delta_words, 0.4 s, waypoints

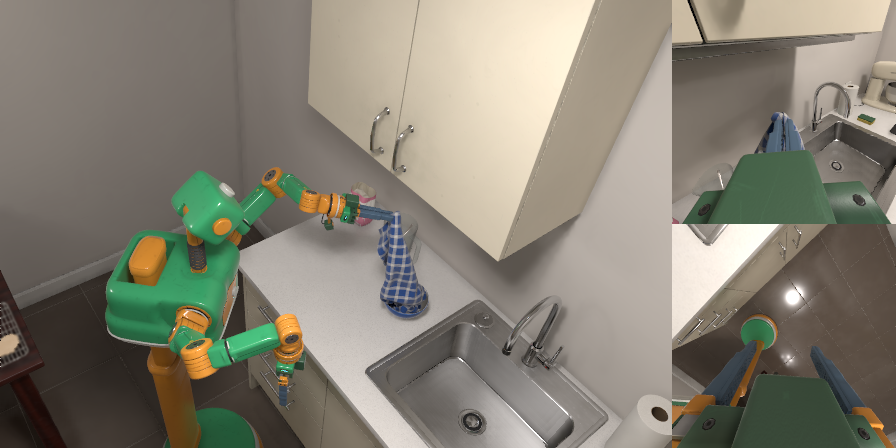R -31 1334 805, 0 100 0, -14 0 -99, 80. L 226 1163 1247, 98 20 3, 3 -1 -100, 3. Camera 1597, 5 69 72, 100 -7 0

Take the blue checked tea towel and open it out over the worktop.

R right 0 tipaway 0 L left 84 up 121 near 49 cw 5 tipright 18 open 1
